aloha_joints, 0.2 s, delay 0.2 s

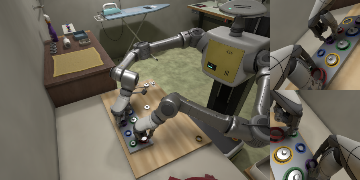R joints 79 37 -62 63 -111 61 -156, 788 -55 51, 0 0 -100, 94 35 0, 13, tips 15 30 134, 17 71 136, 7 48 68, -11 46 61. L joints 67 40 -54 94 57 -69 34, 755 82 52, 0 0 -100, -86 50 0, 21, tips 14 -24 134, 16 -75 135, 7 -48 67, -11 -46 60. Torso joints 544. Base. Camera 1003 483 713, -38 -68 -62, -84 53 -7
[1.166, 0.695, -0.942, 1.637, 0.991, -1.210, 0.586, 0.21, 0.014, -0.024, 0.134, 0.016, -0.075, 0.135, 0.007, -0.048, 0.067, -0.011, -0.046, 0.060, 1.385, 0.644, -1.086, 1.106, -1.939, 1.059, -2.729, 0.13, 0.015, 0.030, 0.134, 0.017, 0.071, 0.136, 0.007, 0.048, 0.068, -0.011, 0.046, 0.061, 0.544, 0.000, 0.000, 0.000]

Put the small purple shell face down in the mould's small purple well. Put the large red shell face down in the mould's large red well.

[1.156, 0.692, -0.946, 1.633, 0.986, -1.201, 0.581, 0.22, 0.014, -0.023, 0.134, 0.016, -0.076, 0.135, 0.007, -0.048, 0.068, -0.011, -0.045, 0.061, 1.377, 0.641, -1.089, 1.103, -1.944, 1.049, -2.730, 0.14, 0.015, 0.029, 0.134, 0.017, 0.071, 0.136, 0.007, 0.047, 0.069, -0.011, 0.045, 0.061, 0.544, 0.000, 0.000, 0.000]
